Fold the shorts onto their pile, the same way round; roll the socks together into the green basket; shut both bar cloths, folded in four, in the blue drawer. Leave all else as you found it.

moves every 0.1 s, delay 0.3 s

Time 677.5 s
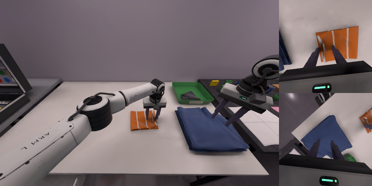C540 R594596315500600500430500571045e632526250 L520635345499600500400499493055e466555295 E500540

hold
L503500500500500497500
L506499500500500494500
L507499499500500493500
L508499498500500493500
L509499499500500493500
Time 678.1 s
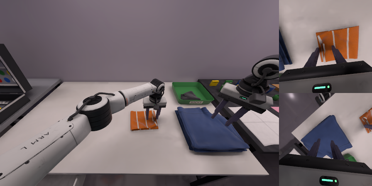C540 R594596315500600500430500571045e632526250 L521635345502600500400502493055e464556296 E500540

L509498499500500493500
L509498499500500493500
L509499499500500495500
L510499499500500495500
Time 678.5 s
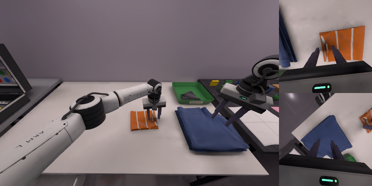C540 R594596315500600500430500571045e632526250 L524635345511599500401511493055e460557297 E500540

L511499499500500495500
L510499500500500496500
L509499500500500496500
L509498500500500496500
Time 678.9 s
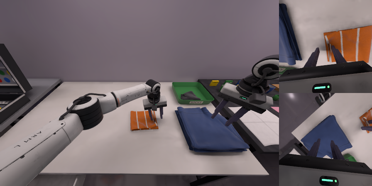C540 R594596315500600500430500571045e632526250 L529634344521598500402521493055e457559297 E500540

L508498500500500497500
L508498500500500497500
L507499500500500497500
L504499500
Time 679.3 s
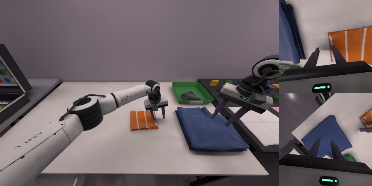C540 R594596315500600500430500571045e632526250 L533633344526596500404526493055e458559297 E500540

hold
hold
L500500500
L500498500500500500491
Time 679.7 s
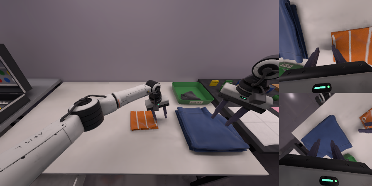C540 R594596315500600500430500571045e632526250 L535633344529596500405529493055e458559296 E500540

L499488500
L497478500500501501500
L494478500500501503500
L491484499500500504500
L483489499500500504500
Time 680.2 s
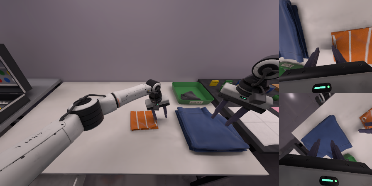C540 R594596315500600500430500571045e632526250 L535630344529596500405529493055e457558297 E500540

L474490500500500505500
L466492501499500506500
L461494500499500506500
L459496499500500506500
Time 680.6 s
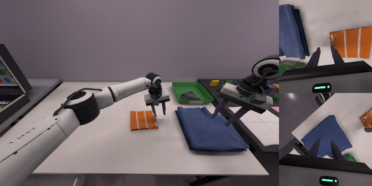C540 R594596315500600500430500571045e632526250 L529622344523597500403523494046e451553299 E500540

L460499499500500507500
L461502500499500507500
L461504500499500507500
L464505500500500507500
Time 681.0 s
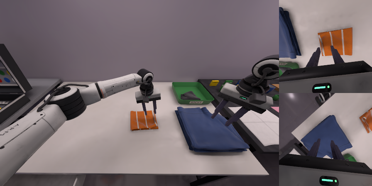C540 R594596315500600500430500571045e632526250 L514620344516599501401516494046e442551301 E500540

L469506500500500506500e484503498
Re499495500 L476508500500500505500
L483512499499500504500
L488518499
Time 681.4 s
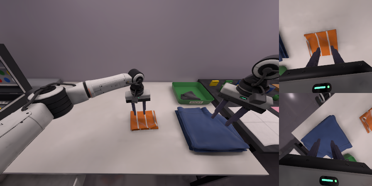C540 R594596315500600500430500571045e632527250 L496621344504600501400504494046e430551300 E500540

L492522499
L496515500
hold
L500501500
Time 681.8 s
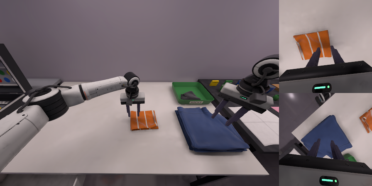C540 R594596315500600500430500571045e632525250 L489626344500600500400500494046e428553300 E500540

hold
hold
hold
L500501500
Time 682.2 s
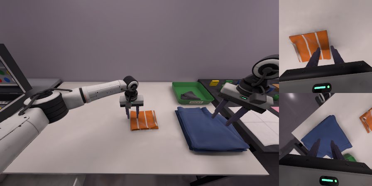C540 R594596315500600500430500571045e632525250 L488630344500600500400500494046e428555299 E500540

L500503500
L500505499
L500505499
L500505499
L500506500
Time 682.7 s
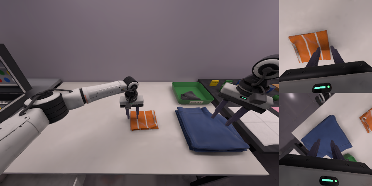C540 R594596315500600500430500571045e632525250 L488631343500600500400500494046e428555299 E500540

L500506500
L500506500
L500506500
L500505500
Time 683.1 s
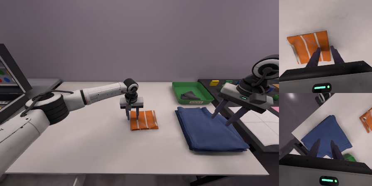C540 R594596315500600500430500571045e632525250 L488634343500600500400500494046e428557299 E500540

L500504500
L500503500
L500503500
L500503500
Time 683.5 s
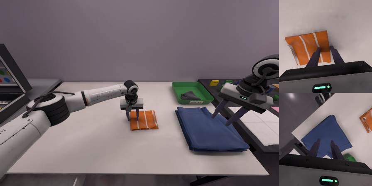C540 R594596315500600500430500571045e632525250 L488636343500600500400500494046e428557299 E500540

L501503500
hold
L500500500
hold
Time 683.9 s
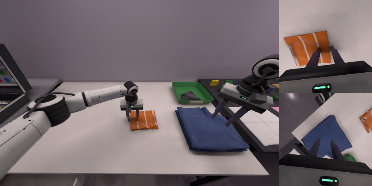C540 R594596315500600500430500571045e632525250 L488637343500600500400500494046e428558299 E500540

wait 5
L500501499
hold
L500502500
hold
L500502500
hold
